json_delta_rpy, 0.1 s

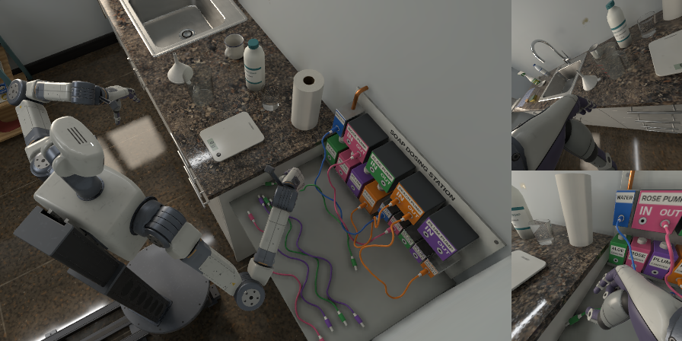R 478 -412 130, 23 54 -81, 92 -39 0, 16, tips 15 25 124, 15 69 126, 6 43 74, -10 40 66, -21 39 59. L 402 198 272, 0 0 -100, -100 0 0, 96, tips 15 12 123, 21 -106 124, 4 -106 125, -13 -107 122, -28 -104 102. Base. Camera -152 -688 1375, 42 26 -87, 47 -88 -4

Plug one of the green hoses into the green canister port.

{"right": {"position": {"x": -1.6, "y": 4.5, "z": -5.6}, "rotation": {"roll": -1.2, "pitch": -0.1, "yaw": 2.0}}}
